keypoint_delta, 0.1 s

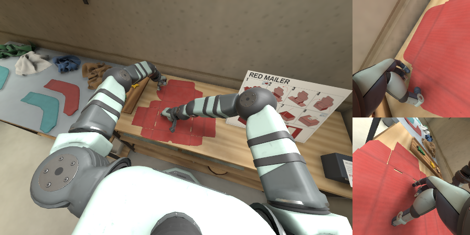R -50 673 344, -1 100 0, -78 -1 63, 63, tips 12 -13 102, 13 89 103, 5 37 63, -8 34 55. L -96 681 597, -7 98 -16, -42 -18 -89, 29, tips 13 -10 91, 13 -67 91, 5 -37 63, -8 -34 55. Base. Head 17 62. Camera 1463, 0 88 47, 100 0 0

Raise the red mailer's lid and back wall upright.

R501512500492498507515500488t500505502i500497501m500500501r500500500 L501503501495499497499501505t500500501i499497501m500500500r500500500 B500500500
